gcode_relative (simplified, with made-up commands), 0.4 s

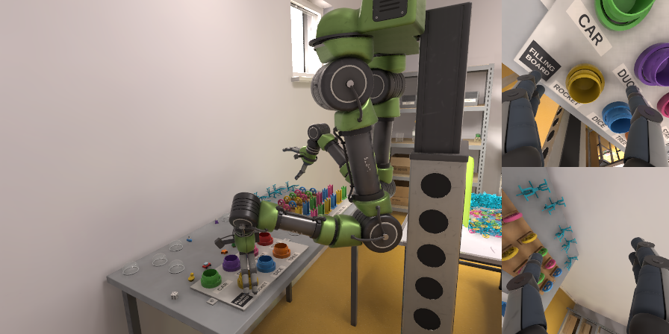R 515 -355 224, 86 -27 -43, 42 -12 90, 126, tips 0 -75 146, 12 74 147, -12 74 147. L 326 313 36, 0 0 -100, 68 -74 0, 125, tips 0 72 147, 12 -71 147, -12 -70 148. Base. Camera -166 953 532, 57 -80 -21, -82 -57 -6

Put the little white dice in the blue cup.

T2 G91 G1 X0.1 Y0.5 Z6.1 A0.0 B0.0 C0.0 S109.6
T2 M100 (thumb) 0.0 -12.2 -0.3
T2 M100 (index) 0.0 12.3 0.3
T2 M100 (middle) 0.0 11.9 0.2
